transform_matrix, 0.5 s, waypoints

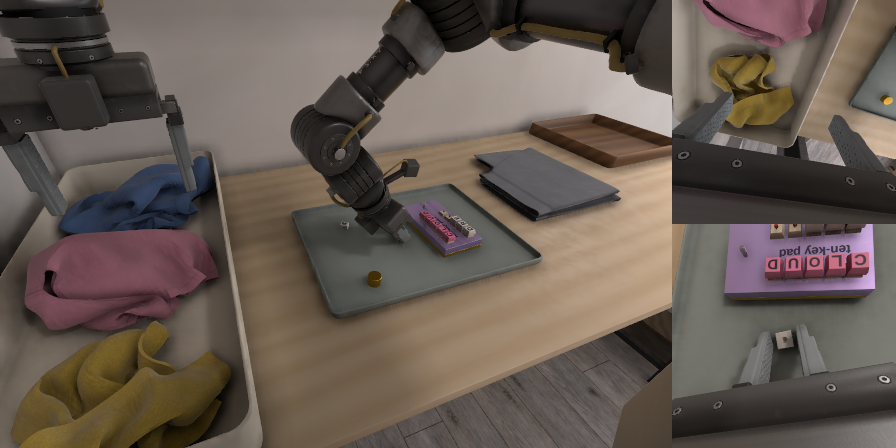R 469 -440 20, -11 -58 -80, -98 17 0, 28. L 550 -35 252, 0 0 -100, -36 -93 0, 110. Camera 192 21 423, 56 -58 -59, -71 -70 1
right matrix: -0.138 -0.985 -0.106 0.469 -0.793 0.175 -0.584 -0.440 0.594 0.004 -0.805 0.020; gripper: 0.028
left matrix: 0.933 -0.361 -0.002 0.550 -0.361 -0.933 0.003 -0.035 -0.003 -0.002 -1.000 0.252; gripper: 0.110

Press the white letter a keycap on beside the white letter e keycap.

right matrix: -0.139 -0.985 -0.106 0.469 -0.793 0.175 -0.584 -0.440 0.593 0.003 -0.805 0.024; gripper: 0.000
